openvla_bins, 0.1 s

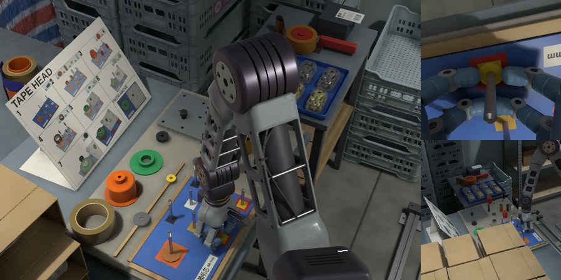R 16 234 1359, 0 69 73, -60 58 -55, 20, tips 18 -17 131, 18 18 131, -18 6 130, -18 -6 130. Base. Camera 1169, 0 -69 -72

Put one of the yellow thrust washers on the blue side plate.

128 128 128 128 128 128 44 128 128 128 128 128 128 128 128 128 128 128 128 128 128 128
